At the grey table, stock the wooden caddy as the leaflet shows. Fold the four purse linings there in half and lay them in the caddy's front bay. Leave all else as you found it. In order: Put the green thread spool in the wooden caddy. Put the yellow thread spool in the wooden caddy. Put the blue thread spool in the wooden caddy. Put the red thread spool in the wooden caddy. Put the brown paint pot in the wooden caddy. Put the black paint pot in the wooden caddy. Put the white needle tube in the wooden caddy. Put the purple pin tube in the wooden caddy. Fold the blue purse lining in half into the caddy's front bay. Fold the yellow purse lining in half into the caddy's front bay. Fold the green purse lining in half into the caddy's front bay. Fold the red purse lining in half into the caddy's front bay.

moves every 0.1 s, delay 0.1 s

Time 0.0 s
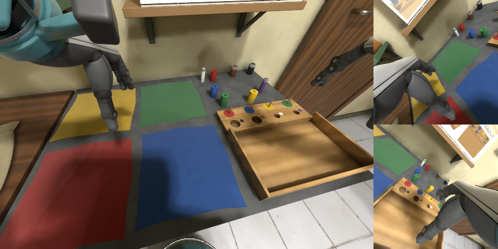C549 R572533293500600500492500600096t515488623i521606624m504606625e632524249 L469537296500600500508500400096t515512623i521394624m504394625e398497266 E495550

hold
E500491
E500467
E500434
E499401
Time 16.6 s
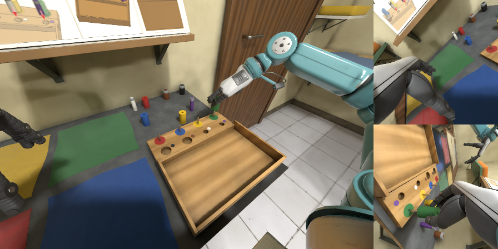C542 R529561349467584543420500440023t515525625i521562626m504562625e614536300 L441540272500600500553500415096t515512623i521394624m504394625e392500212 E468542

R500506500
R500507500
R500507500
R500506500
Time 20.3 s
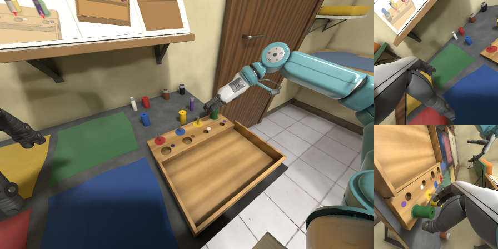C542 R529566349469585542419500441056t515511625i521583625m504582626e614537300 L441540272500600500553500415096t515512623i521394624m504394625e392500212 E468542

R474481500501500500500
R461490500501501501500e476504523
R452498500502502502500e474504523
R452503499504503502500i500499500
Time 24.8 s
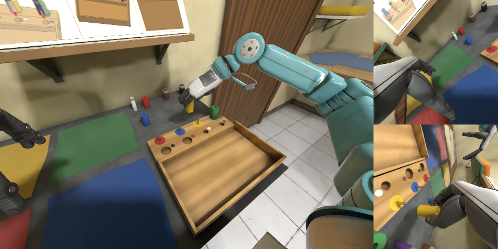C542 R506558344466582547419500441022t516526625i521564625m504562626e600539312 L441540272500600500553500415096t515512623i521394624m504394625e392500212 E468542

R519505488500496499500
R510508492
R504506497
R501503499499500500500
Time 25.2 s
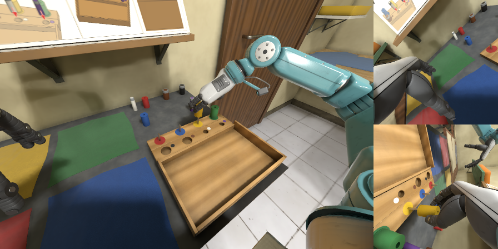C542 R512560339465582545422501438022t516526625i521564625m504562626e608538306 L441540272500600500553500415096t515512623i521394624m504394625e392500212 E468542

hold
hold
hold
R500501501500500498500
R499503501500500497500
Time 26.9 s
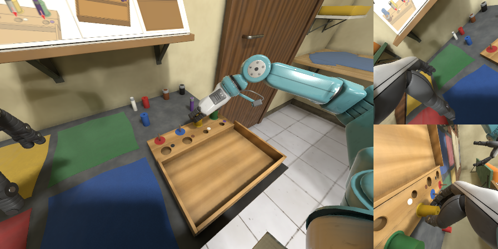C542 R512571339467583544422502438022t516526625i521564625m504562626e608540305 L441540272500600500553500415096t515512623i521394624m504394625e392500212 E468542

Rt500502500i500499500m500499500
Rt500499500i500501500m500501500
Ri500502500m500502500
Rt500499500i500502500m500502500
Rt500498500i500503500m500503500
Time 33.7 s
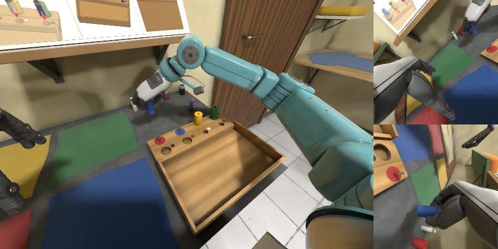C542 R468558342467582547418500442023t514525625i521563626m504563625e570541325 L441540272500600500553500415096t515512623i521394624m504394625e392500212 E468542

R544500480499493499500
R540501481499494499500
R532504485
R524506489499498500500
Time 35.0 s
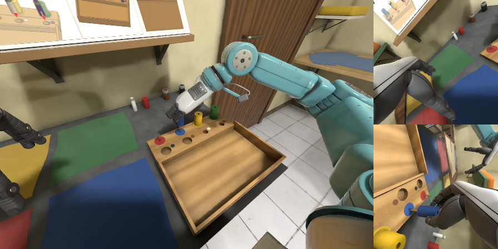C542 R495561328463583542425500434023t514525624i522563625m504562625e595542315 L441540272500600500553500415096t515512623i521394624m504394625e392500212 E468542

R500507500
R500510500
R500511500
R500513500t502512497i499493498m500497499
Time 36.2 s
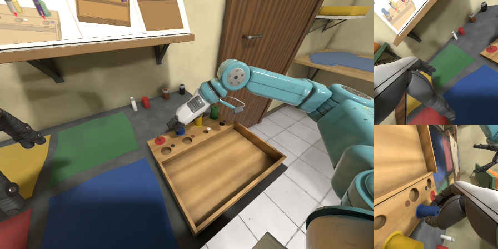C542 R495571328464584541425501434023t515525624i521563625m504562625e597543314 L441540272500600500553500415096t515512623i521394624m504394625e392500212 E468542

Rt499500500i500499500m500499500
Rt500499500i500501500m500501500
Rt500499500i500502500m500502500
Rt500499500i500503500m500503500
Rt500498500i500503500m500503500
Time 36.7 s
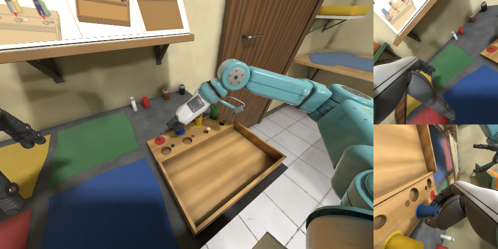C542 R495571328464584541425501434026t515523624i522565625m504564625e597543314 L441540272500600500553500415096t515512623i521394624m504394625e392500212 E468542

Rt500492500i500510500m500511500
Rt500489500i500513500m500514500
Rt500492500m500512500
Rt500497500
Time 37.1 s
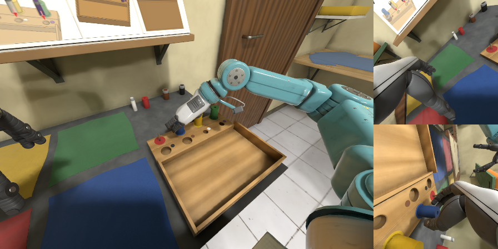C542 R495571328464584541425501434043t515516624i522575626m504574625e597543314 L441540272500600500553500415096t515512623i521394624m504394625e392500212 E468542

hold
hold
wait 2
R500488500
R500476500
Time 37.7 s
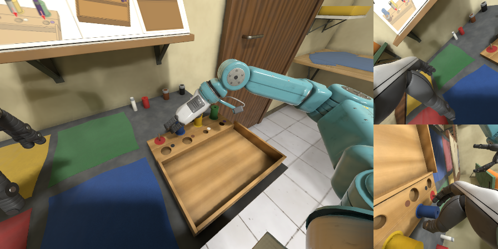C542 R495571328464584541425501434052t515513624i522580625m504580625e597543314 L441540272500600500553500415096t515512623i521394624m504394625e392500212 E468542

R500475501499501500500
R499481501499502500500
R497487503499506499500
R494490505499511498500
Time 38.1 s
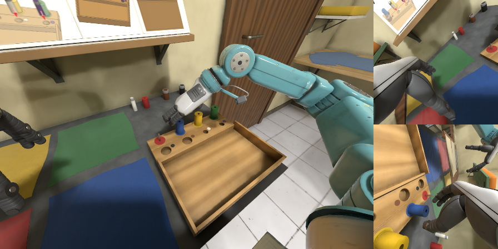C542 R495562329465584541424500435052t515513624i522580625m504580625e595541316 L441540272500600500553500415096t515512623i521394624m504394625e392500212 E468542

R492493507498515498500
R491495507496517498500
R491496508495518498500
R492497509495517499500
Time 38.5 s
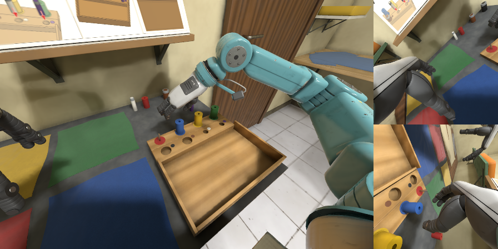C542 R493559331474586544415501448052t515513624i522580625m504580625e590539318 L441540272500600500553500415096t515512623i521394624m504394625e392500212 E468542

R493498509495515500500
R495500508494514500500
R495500507494513500500
R495500508493513501500e493497503
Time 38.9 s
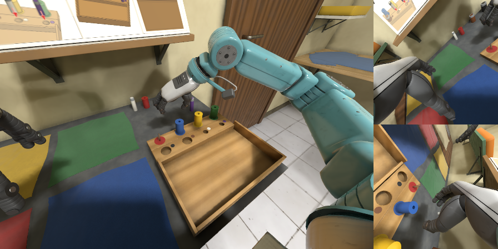C542 R490558335486590541404498472052t515513624i522580625m504580625e586539321 L441540272500600500553500415096t515512623i521394624m504394625e392500212 E468542

R495500508493513501500e493497503
R495500508493513501500e493497503
R495500507492513500500
R495500508492513500500
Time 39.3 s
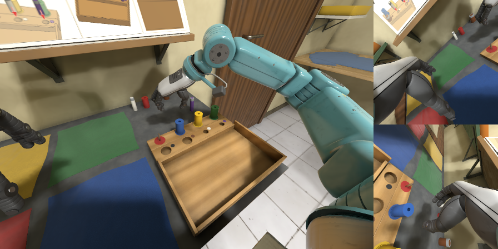C542 R489558337492594534401496488052t515513624i522580625m504580625e583537322 L441540272500600500553500415096t515512623i521394624m504394625e392500212 E468542

R496501508492513501500
R496501508492513501500
R496501508492513501500
R495501508492513501500
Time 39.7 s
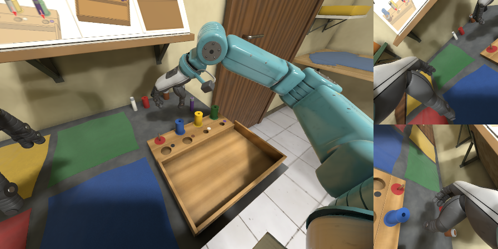C542 R487558340497597523401495510052t515513624i522580625m504580625e579537323 L441539271500600500553500415096t515512623i521394624m504394625e392500212 E468542

R495501508492513501500
R496501508492513501500
R496501508492513501500
R496502508492513501500
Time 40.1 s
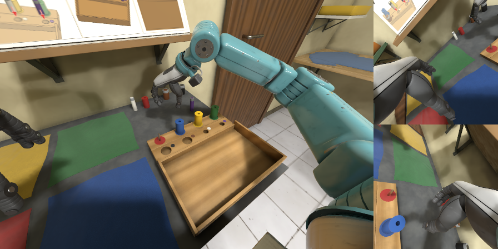C542 R485559343499599511405496530052t515513624i522580625m504580625e576537324 L441539271500600500553500415096t515512623i521394624m504394625e392500212 E468542

R496502508493513502500
R496502508493514502500
R495502508494514502500
R495502508494513502500
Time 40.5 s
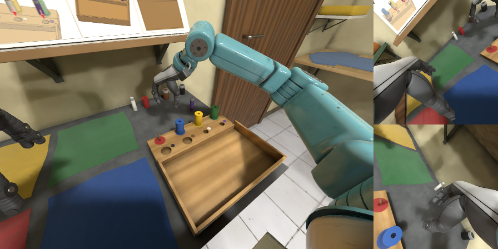C542 R483559346498600502411497546052t515513624i522580625m504580625e573537325 L441539271500600500553500415096t515512623i521394624m504394625e392500212 E468542

R496502508495513502500
R496502509495513502500e497497500
R496502508496513503500
R496501509497514503500
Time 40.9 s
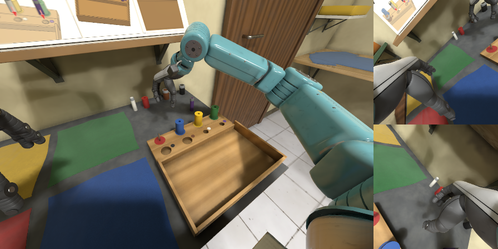C542 R481560350494600493423500564052t515513624i522580625m504580625e570537325 L441540272500600500553500415096t515512623i521394624m504394625e392500212 E468542

R496503509497514503500
R495503509497513503500
R495503509498513504500
R495504509498513504500
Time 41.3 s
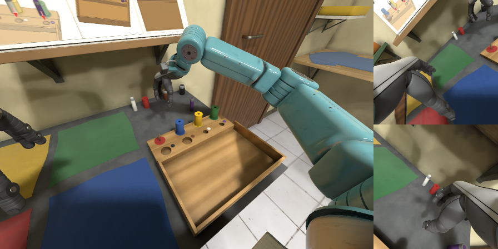C542 R479561353489599490436500576052t515513624i522580625m504580625e568537326 L441540272500600500553500415096t515512623i521394624m504394625e392500212 E468542

R495505510498513505500
R496505510498513505500
R496505510498513505500
R495506510498513506500
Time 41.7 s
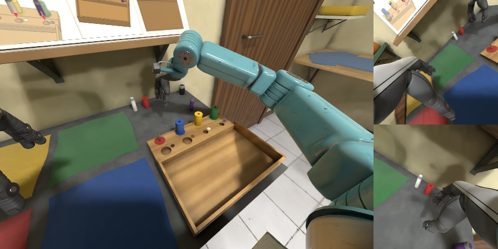C542 R477563358479597490453499588052t515513624i522580625m504580625e567539326 L441540272500600500553500415096t515512623i521394624m504394625e392500212 E468542

R495507510499513507500
R496507510499513507500
R496508511499513507500
R495508511499514507500
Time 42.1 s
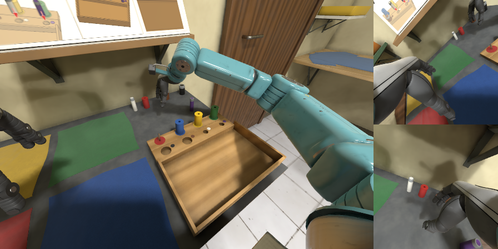C542 R474566362469595492471498596052t515513624i522580625m504580625e566542326 L441540272500600500553500415096t515512623i521394624m504394625e392500212 E468542

R495509511499514507500
R495508510499512507500e497505500
R497505507499508504500e498501500
R499502503
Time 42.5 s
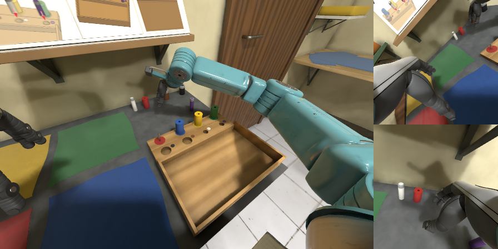C542 R472569367458591498490498599052t515513624i522580625m504580625e564545326 L441540272500600500553500415096t515512623i521394624m504394625e392500212 E468542

hold
hold
hold
R498503503500505504500
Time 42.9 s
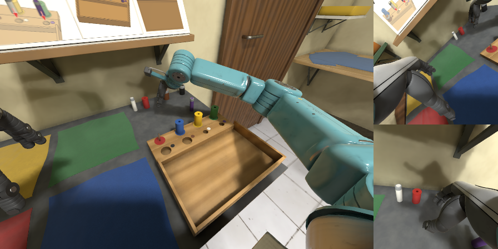C542 R472570367457590499493498600052t515513624i522580625m504580625e563545326 L441540272500600500553500415096t515512623i521394624m504394625e392500212 E468542

R496506506500511507500
R493509509500515508500
R491509511500516509500
R490509511500514508500
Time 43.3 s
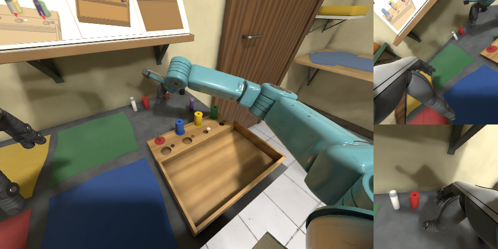C542 R470572370450587504506498600052t515513624i522580625m504580625e562547326 L441540272500600500553500415096t515512623i521394624m504394625e392500212 E468542

R490507511500511506500
R487507510500506503500
R484506509500503502500
R480505507
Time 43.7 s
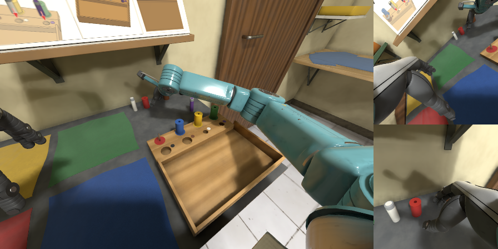C542 R464575375444582513522500597052t515513624i522580625m504580625e556551325 L441540272500600500553500415096t515512623i521394624m504394625e392500212 E468542

R478503505
R479501504
R483500504e482495499
R487500503
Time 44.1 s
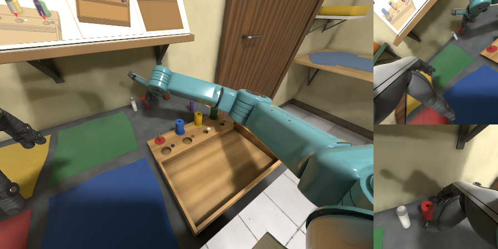C542 R456576377444582513523500597052t515513624i522580625m504580625e547551325 L441540272500600500553500415096t515512623i521394624m504394625e392500212 E468542

R491500502
hold
hold
R500499500
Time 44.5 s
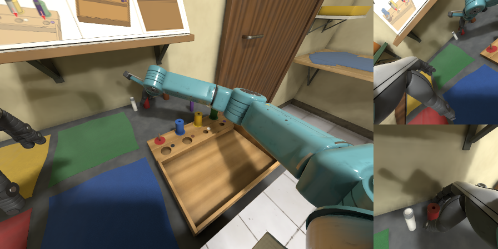C542 R452576378444582513523500597052t515513624i522580625m504580625e542550324 L441540272500600500553500415096t515512623i521394624m504394625e392500212 E468542

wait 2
Rt500507500i499495500m500495500
hold
Rt500506500i500495500m500495500
Rt500504500i500495500m500495500
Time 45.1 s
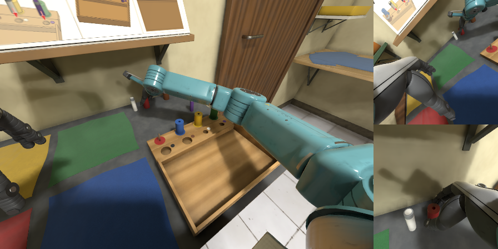C542 R452576378444582513523500597044t515518625i521576625m504577625e542550324 L441540272500600500553500415096t515512623i521394624m504394625e392500212 E468542

Rt500504500i500495500m500495500
Rt500504500i500495500m500495500
Rt500504500i500495500m500495500
Rt500505500i500495500m500495500
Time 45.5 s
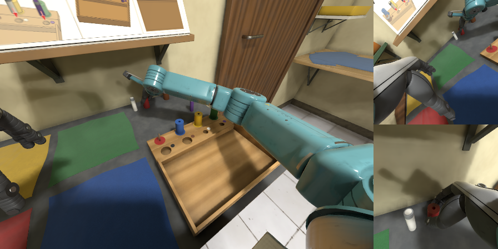C542 R452576378444582513523500597032t515523625i521569626m504570625e542550324 L441540272500600500553500415096t515512623i521394624m504394625e392500212 E468542

Rt500505500i500494500m500495500
Rt500505500i500494500m500495500
Rt500502500i500498500m500499500
Rt500507498i500497498
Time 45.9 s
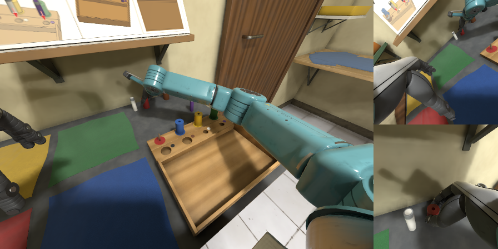C542 R452576378444582513523500597024t515526625i521565626m504565626e542550324 L441540272500600500553500415096t515512623i521394624m504394625e392500212 E468542

Rt501511497i500494498m500498499
Rt501513496i500493497m500497498
Rt501511497i499492498m500496498
Rt501512497i499491498m500495498
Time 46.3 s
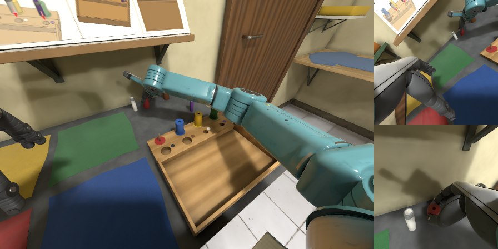C542 R452576378444582513523500597022t515528624i521564625m504566625e542550324 L441540272500600500553500415096t515512623i521394624m504394625e392500212 E468542

Ri499492498
hold
hold
R500497499
